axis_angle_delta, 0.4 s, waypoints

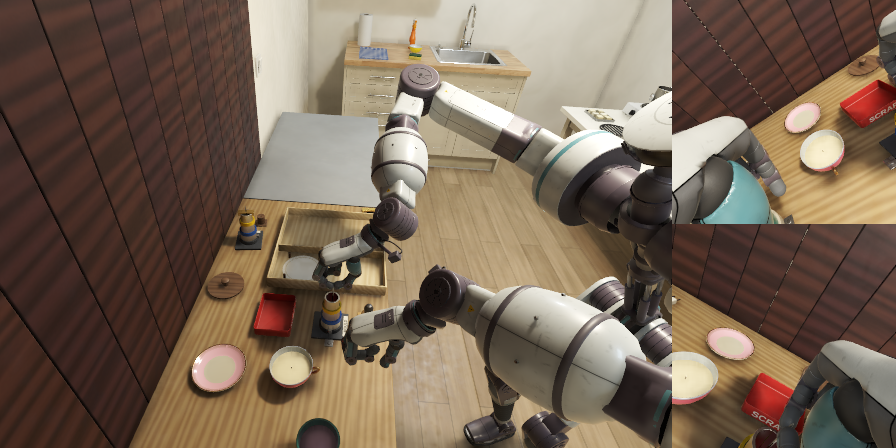R 705 -241 153, 13 4 -99, 93 -35 11, 0, tips 24 48 132, 28 66 135, 9 56 79. L 707 10 201, 0 0 -100, -94 34 0, 27, tips 21 -25 153, 22 -91 155, 9 -54 92. Camera 936 413 900, -26 -75 -61, -95 30 4

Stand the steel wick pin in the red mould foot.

right position: 0.0 0.0 -0.5; thumb: 0.1 0.6 -0.3; index: 0.1 -0.6 -0.3; middle: 0.0 0.0 0.0
left position: 0.0 0.0 0.0; gripper: 2.7; thumb: 0.0 0.0 0.0; index: 0.0 0.0 0.0; middle: 0.0 -0.1 0.0
